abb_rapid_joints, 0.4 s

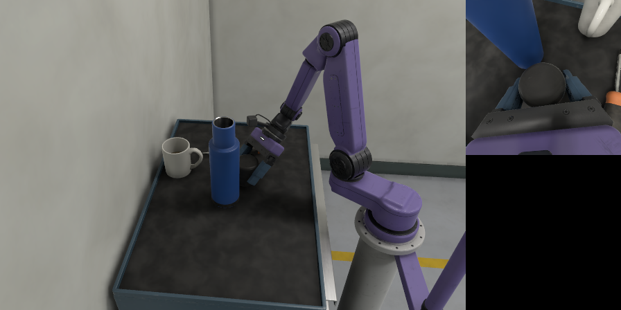R joints 33 16 15 145 73 47 28, 375 -146 38, 56 43 -71, 61 -79 0, 77. Camera 324 672 759, 8 -77 -63, -100 -10 -1
MoveAbsJ [33.2,16.2,15.2,144.7,73.3,47.5,28.0], vmax, fine, tool0;
g_MoveTo 76.8;

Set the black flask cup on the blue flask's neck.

MoveAbsJ [34.8,14.7,-3.4,140.9,59.0,54.8,55.4], vmax, fine, tool0;
g_MoveTo 72.8;
